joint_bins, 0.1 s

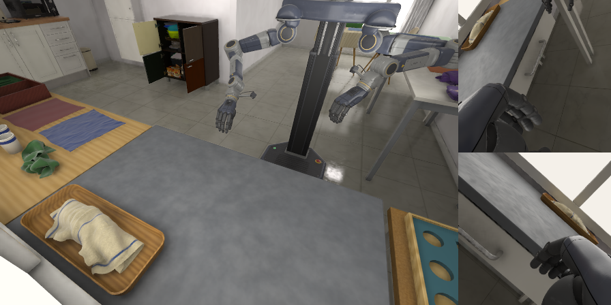R joints 66 68 -108 85 22 -19 52, 603 -285 806, 36 6 -93, 91 17 37, 61, tips 15 9 124, 21 85 126, 4 85 125, -12 85 122, -27 87 109. L joints 66 90 -98 114 83 -46 5, 441 165 913, 0 0 -100, -71 70 0, 30, tips 15 -24 125, 21 -70 126, 4 -69 126, -13 -70 122, -27 -72 109. Torso joints 534. Base. Camera 1360 111 1364, -69 -35 -64, -46 89 1

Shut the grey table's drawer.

done
